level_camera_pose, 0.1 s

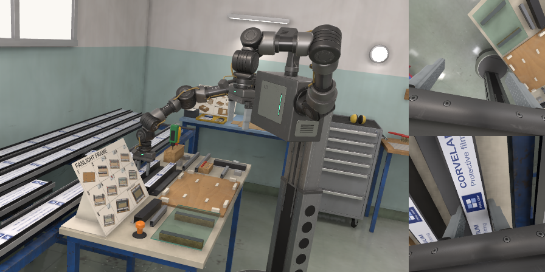R -250 746 1968, 0 100 0, -97 0 26, 40. L 146 283 1326, 0 100 0, -36 0 93, 110. Base. Camera 1593, 3 25 97, 99 -11 0
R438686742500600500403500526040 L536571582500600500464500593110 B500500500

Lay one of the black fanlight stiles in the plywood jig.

R438686742500600500403500526000 L537571582
